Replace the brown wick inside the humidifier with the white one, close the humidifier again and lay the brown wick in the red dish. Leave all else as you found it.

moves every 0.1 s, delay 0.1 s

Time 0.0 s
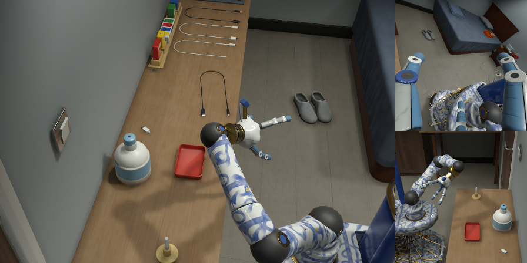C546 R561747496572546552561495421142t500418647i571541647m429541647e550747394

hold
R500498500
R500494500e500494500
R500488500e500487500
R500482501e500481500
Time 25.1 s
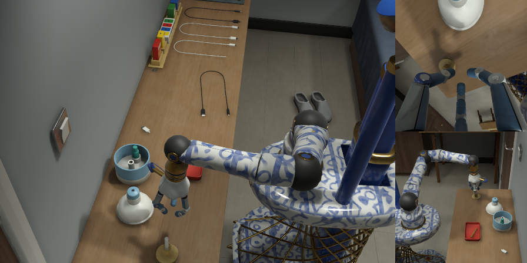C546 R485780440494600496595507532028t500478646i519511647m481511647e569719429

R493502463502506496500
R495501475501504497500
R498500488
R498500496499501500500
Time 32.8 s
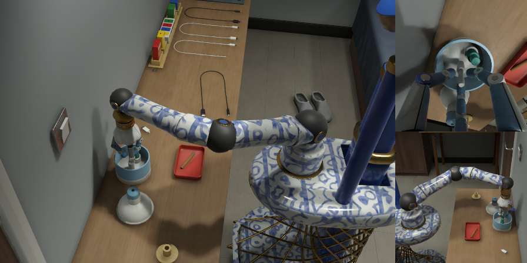C546 R448786506501600500598499479027t500478646i518511646m481510646e521725470

R501464496500499501500t500498500i502501500m498501500
R505467484499495504500t500496500i504503500m495503500
R508477471499490507500t500490500i508505500m491505500
R510489462500487509500t500488500i511506500m489506500
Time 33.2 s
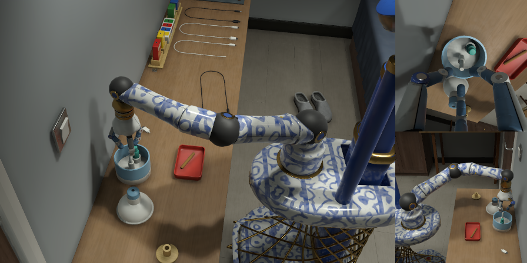C546 R449773502497600499599503484041t500472647i524514646m476514646e526717465

R510497459500486510500
R511501458500485510500
R511501458500485510500
R511501458500485510500
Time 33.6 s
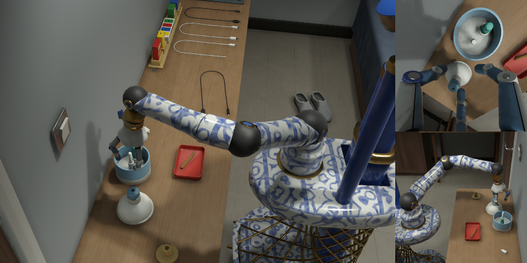C546 R453772482481598496598519507062t500461647i534519647m466519646e540713450

R510501461500487509500e531497474
R508501470500490507500
R505501480500493505500
R503500490500496502500
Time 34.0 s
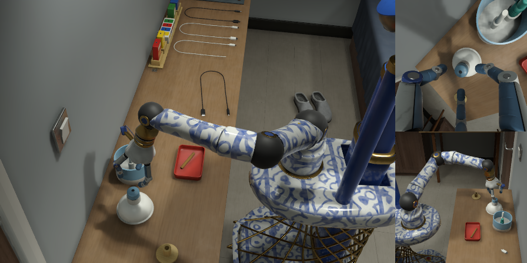C546 R456772470472596493593529521062t500461647i534519647m466519646e550712442

hold
R500500500500500500500
hold
R500501500
R499506500
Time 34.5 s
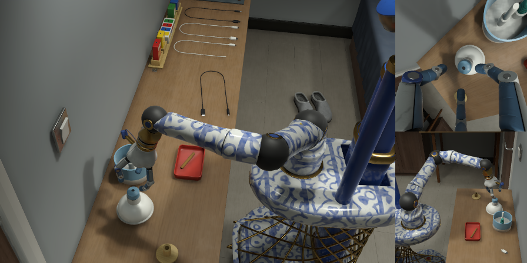C546 R456772468470595493592530523062t500461647i534519647m466519646e551712442

R498514500
R498525499
R498534499t500503500i498499500m502499500
R499536499t500505500i496498500m504498500
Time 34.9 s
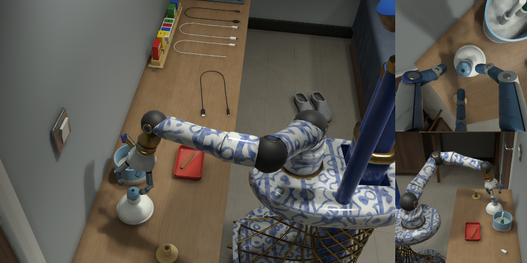C546 R456782468471595493592530523061t500462647i534519647m466519646e549716441

R499533500t500505500i496498500
R500525501t500505500i496498500m504498500
R500517500t500505500i496498500m504498500
R500509501t500505500i496498500
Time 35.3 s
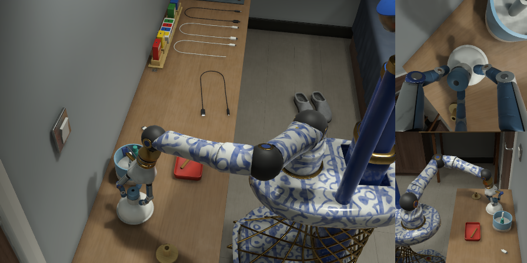C546 R455793468471595493592530523050t500468647i529517646m471517646e547720439

Rt500499500i496498500m503498500
Rt500498500i496498500m503498500
Ri496498500m503498500
Ri496498500m503498500
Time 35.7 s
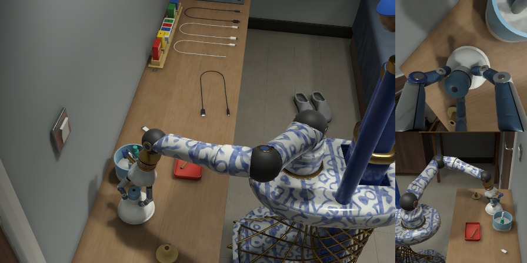C546 R455794468471595493592530523044t500468647i525514647m474515646e547721439

Ri499499500m499500500
Rt500505499i495497498m505498499
Rt500510497i488493495m512494496
Rt500515495i481490491m519490492
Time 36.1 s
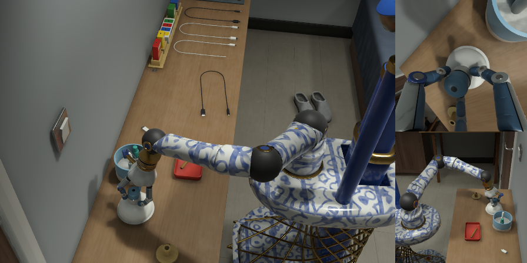C546 R455794468471595493592530523040t500471646i523513646m475514646e547721439

Rt500515494i480489490m520489490
hold
hold
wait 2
R500494500
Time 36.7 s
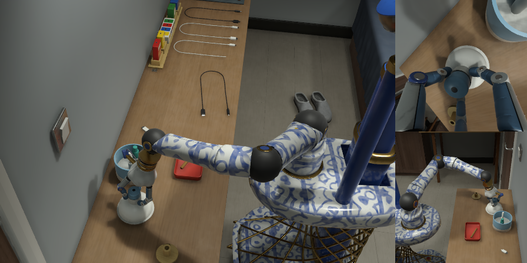C546 R455794468471595493592530523038t500472646i522512646m476513646e547721439

R500486500
R501474500
R501464500
R500456499e505485505
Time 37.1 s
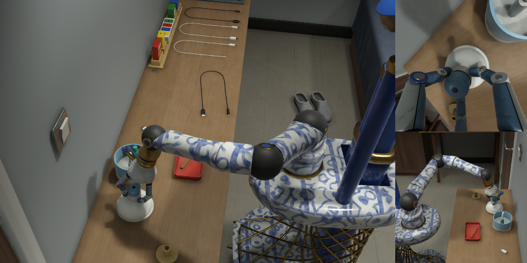C546 R455787468470595493592531523038t500472646i522513646m476513646e549716440

R499453499e504485506
R500455500e503484507
R500459501e502485508
R500470501
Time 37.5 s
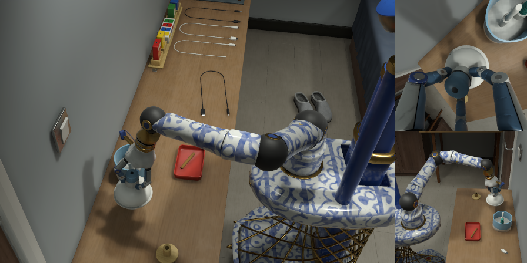C546 R455768468470595493592531523038t500472646i522513646m476513646e550710443

R500481500
R500491500
hold
hold
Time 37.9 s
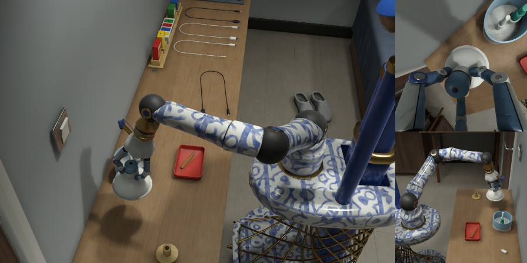C546 R455761468471595493592530523038t500472646i522513646m476513646e550708444

hold
R499499507500501500500
R498499516500503500500
R496499531500506500500
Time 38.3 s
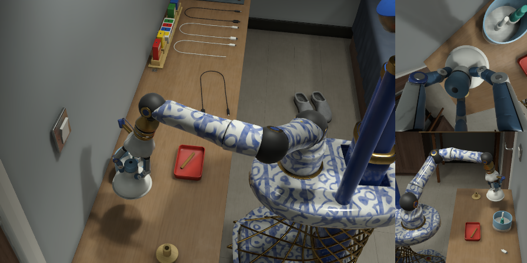C546 R455761472470595493593530521038t500472646i522513646m476513646e549708445

R494499542500508500500
R493500549500510500500
R493500551500511500500
R493500552500511500500
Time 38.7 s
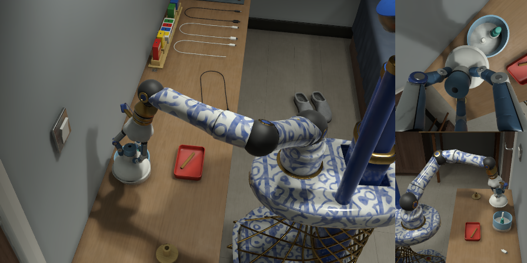C546 R452761493470595497595530507038t500472646i522513646m476513646e543707452

R493501551500510501500
R495508541501508501500t500513495i480491490
R497515529501506500500
R498518515
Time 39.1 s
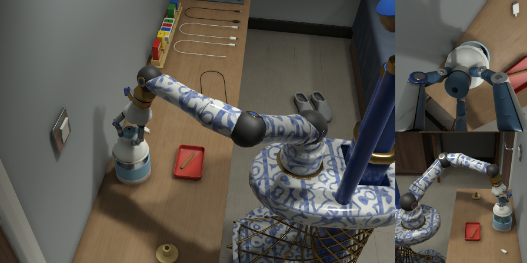C546 R451764507470595501595530497038t500472646i522513646m476513646e536709459

R499516506
R501510501
hold
hold
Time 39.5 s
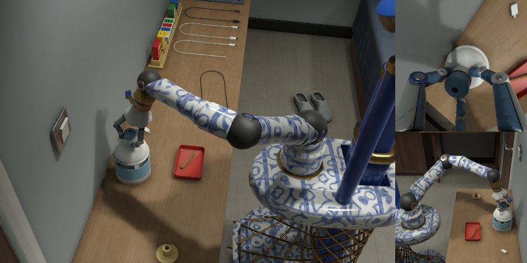C546 R450769509470595501595530497038t500472646i522513646m476513646e535710459

hold
R498504500500500499500
R497509500499500497500
R497512501
R499511501
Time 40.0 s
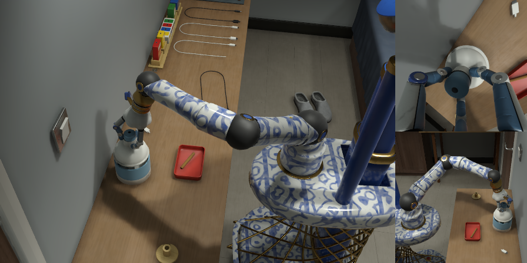C546 R449772509472596500596528497038t500472646i522513646m476513646e533712460

R501509500
R500507500
R500504500
hold
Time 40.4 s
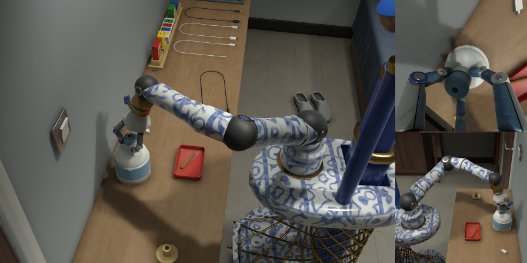C546 R449775509472596500596528497038t500472646i522513646m476513646e532713460

Ri481490491m520491491
hold
R500501500500500499500t500510497i486493494m516493494
Rt500503499i495497498m505497498
Rt500499500i500501500m499500500
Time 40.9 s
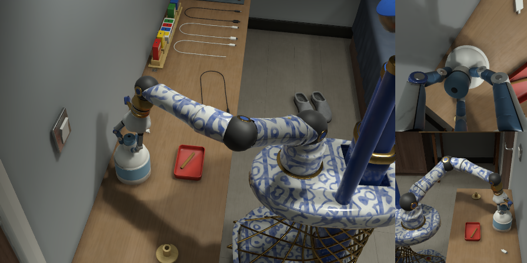C546 R449775509473596500596527497038t500472646i522513646m476513646e532713460

Rt500499500i501501500m499501500
Rt500499500i501501500m499501500
Rt500498500i501501500m499501500
Ri501501500m499501500
hold
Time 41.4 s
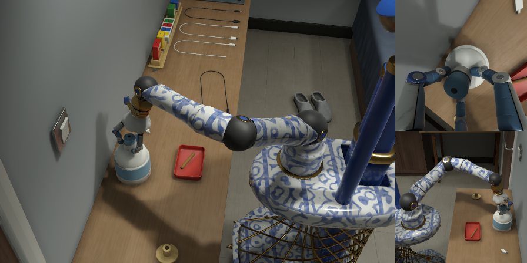C546 R450776509473596500596527497045t500468646i524514646m473515646e532713460

R500499500i502502500m498501500
R500495500t500493500i509505500m493505500
R500488500t500492500i510506500m492505500
R500478500e501495502
R502470500
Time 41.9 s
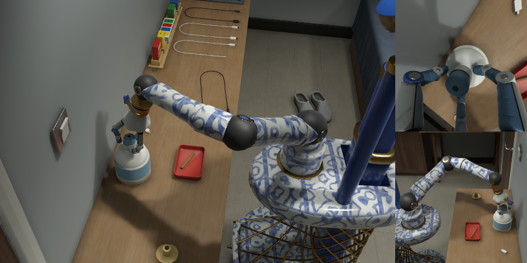C546 R449772509473596500596527497061t500461646i532519646m467519646e532712460

R507464500500500501500t500499501i502501501
R516462500500500502500
R528467499500500503500t500499500m499501500
R536474499501500503500
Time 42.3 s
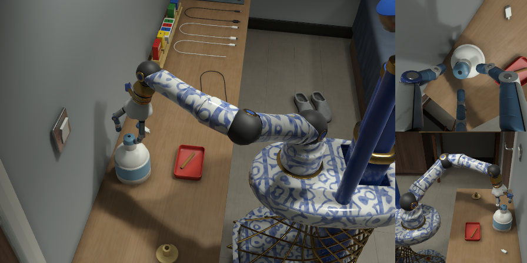C546 R456756509470595500595530497066t500459647i535521647m465520646e539704458

R537479499501500503500
R533483499500500502500
R523488499500500501500
R514493500
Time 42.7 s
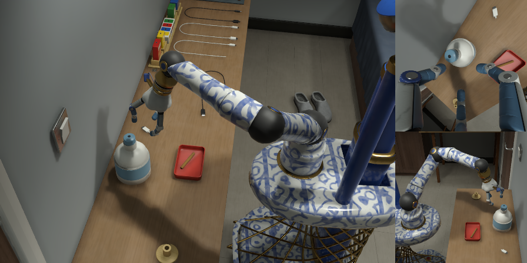C546 R468749508466594501594534496066t500459646i535521647m464521646e551698453

R507497500
R502499500500500500500
hold
hold
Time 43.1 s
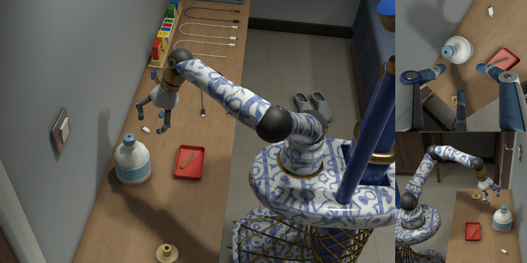C546 R471748508465594501594535497066t500459646i535521647m464521646e552697452

hold
hold
hold
hold
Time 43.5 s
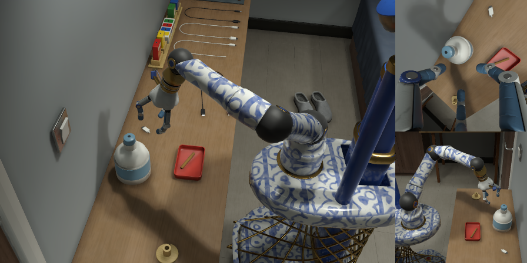C546 R471748508466594501594534497066t500459646i535521647m464521646e552697452

hold
hold
hold
hold
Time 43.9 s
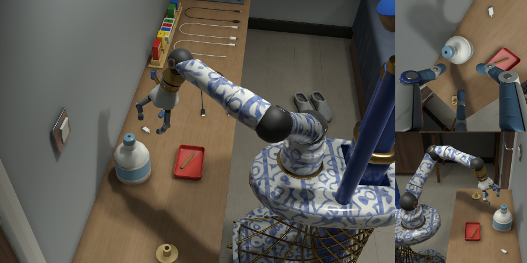C546 R471748508466594501594534497066t500459646i535521647m464521646e552697452

done
